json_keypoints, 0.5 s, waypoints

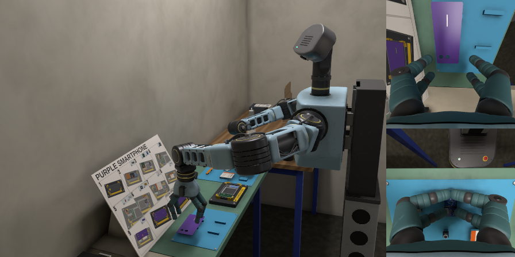R 348 -204 811, -30 0 -95, 0 100 0, 0, tips 19 -6 108, 19 7 108, -19 14 109, -19 -14 109. L 427 342 874, 0 0 -100, -100 -4 0, 63, tips 19 40 131, 19 -40 131, -19 -40 131, -19 40 131. Base. Camera -43 1345 1512, 38 -88 -29, -92 -39 -4
{"right": {"points": [384.1, -204.0, 925.9, 348.2, -213.9, 811.4, 348.3, -194.0, 811.4], "thumb": [18.6, -6.5, 108.5], "index": [18.6, 6.8, 108.3], "middle": [-18.6, 14.1, 109.4], "ring": [-18.6, -14.0, 108.5]}, "left": {"points": [426.8, 341.9, 993.8, 385.7, 340.1, 873.6, 469.0, 343.1, 874.0], "thumb": [18.6, 40.1, 130.9], "index": [18.6, -39.5, 131.1], "middle": [-18.6, -39.6, 131.1], "ring": [-18.6, 39.8, 131.1]}, "base": [0.0, 0.0, 0.000]}

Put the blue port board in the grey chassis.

{"right": {"points": [383.4, -193.3, 939.8, 348.0, -204.1, 825.2, 348.1, -184.1, 825.0], "thumb": [18.6, -4.9, 107.7], "index": [18.6, 4.2, 106.5], "middle": [-18.6, 11.1, 107.4], "ring": [-18.6, -11.0, 107.5]}, "left": {"points": [426.8, 341.9, 993.8, 385.4, 340.0, 873.6, 469.3, 343.0, 874.0], "thumb": [18.6, 39.5, 130.9], "index": [18.6, -39.1, 131.1], "middle": [-18.6, -39.2, 131.0], "ring": [-18.6, 39.4, 131.0]}, "base": [-0.1, -0.2, 0.000]}
